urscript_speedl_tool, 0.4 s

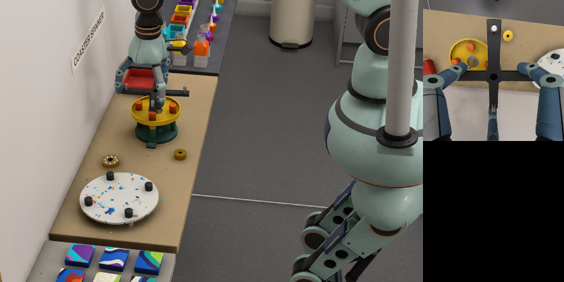R -132 878 1459, -1 100 0, -52 -1 -85, 109, tips 0 -60 147, 50 26 147, -62 34 146. Base. Camera 1840, 1 57 82, 100 -2 0

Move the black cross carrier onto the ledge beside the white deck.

speedl(in_tool([0.110, 0.141, 0.119, 0.01, 0.01, -0.28]), a=5)
rq_move(90)
set_thumb([0.000, -0.002, 0.002])
set_index([-0.009, -0.012, -0.002])
set_middle([0.001, 0.005, 0.002])
set_base([0.000, 0.000, 0.000])
